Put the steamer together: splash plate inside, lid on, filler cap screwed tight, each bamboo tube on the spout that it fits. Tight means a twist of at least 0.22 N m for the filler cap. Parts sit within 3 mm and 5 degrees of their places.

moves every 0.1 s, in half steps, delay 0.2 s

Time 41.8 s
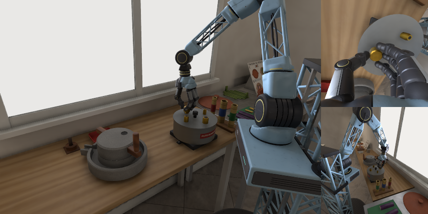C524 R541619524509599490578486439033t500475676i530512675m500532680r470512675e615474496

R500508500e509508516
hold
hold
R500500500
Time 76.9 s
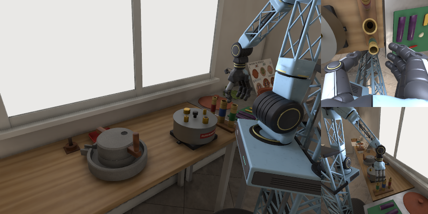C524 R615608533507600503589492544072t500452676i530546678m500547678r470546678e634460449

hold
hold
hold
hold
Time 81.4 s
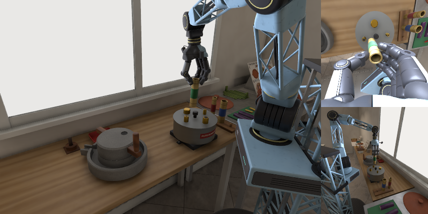C524 R545573501511599505589488543030t500475675i530516677m500528679r470517677e568479389

R489528495e497500505
R498518500e501496504
R498510500e500498502
Re500498500
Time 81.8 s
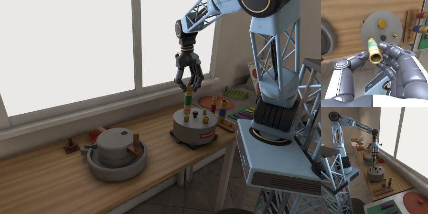C524 R539581498511599505590488543030t500475675i530516677m500528679r470517677e564481389

R500500500
hold
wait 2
R498502498500500498500
R497506495499500496500
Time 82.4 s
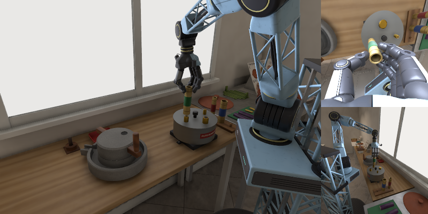C524 R538582498510599505590489543030t500475675i530516677m500528679r470517677e564480389

R495506495m500486496
R497506497500500498500
R500510498
R500514498
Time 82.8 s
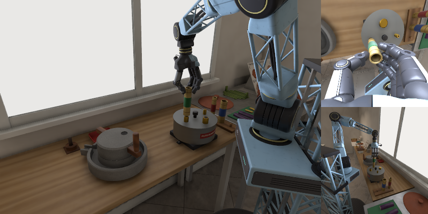C524 R538583497512599504589487543030t500475675i530516677m500528679r470517677e563481389

R500516500
R500518500
R500522500
R500526500
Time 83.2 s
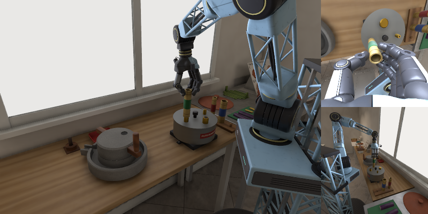C524 R538586497513599504589487543030t500475675i530516677m500528679r470517677e562482389

R500526500
R500522500
R500514502500500500500
R500510500
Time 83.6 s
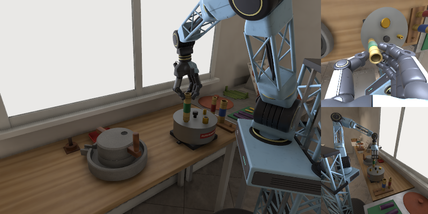C524 R538591497513599504589487543030t500475675i530516677m500528679r470517677e560482390

hold
hold
hold
hold
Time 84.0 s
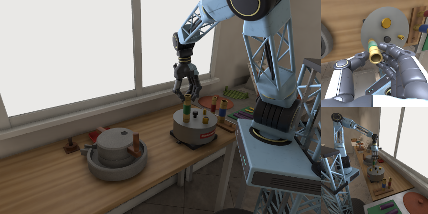C524 R537593497513599504589487543030t500475675i530516677m500528679r470517677e559482391

Rt500507499
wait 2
Rt500504499m500493498
R502500500t500500499m500500501
R502498500i500501500m500501500r500501500
R500494502t500499500
R500484502t500499500i500502500m500500499r500502500
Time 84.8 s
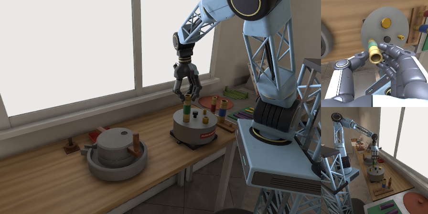C524 R538593497513599504589487543032t500474676i530517677m500529680r470517677e559482391

R500470500t500498500i500502500m500501499r500502500
R505454503t500495499i500506500m500505499r500506500
R514444511t500491500i500513501m500507499r500513501
R536442530t500489500i500516501m500508499r500515501e525480516
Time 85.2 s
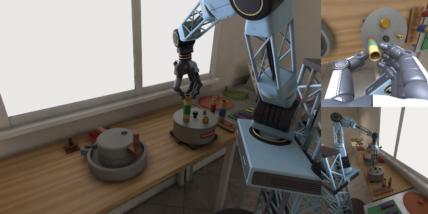C524 R538588497513599504589487543035t500472676i530518677m500530679r470519677e560482390

R561446550t500488501i500516501m500508500r500515501
R585468570500500502500t500488500i500514500m500509500r500514500
R596496576t500488500i500512500m500510500r500513500
R600518577500500502500t500488500i500512500m500511500r500512500e523464581
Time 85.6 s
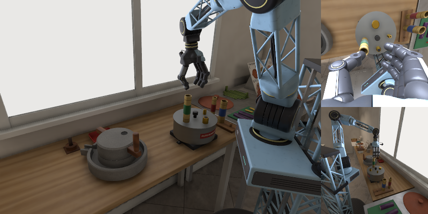C524 R547577505512599504589487543055t500461676i530536678m500540678r470535678e565478392

R598530577t500492500m500507500e528464588
R593540571t500496500m500503500r500505500e530468588
R584544563502500500500m500499500
R572542555m500499500
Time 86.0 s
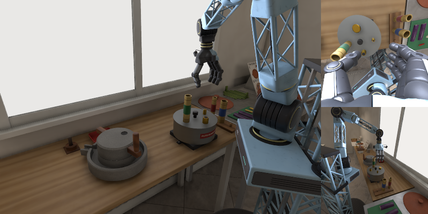C524 R568581520510599503590489543078t500449676i530548678m500550678r470548678e571470408

R562538546502500500500
R553538540502500500500e533482565
R547534537e550480562
R540530531502500500500e544486553
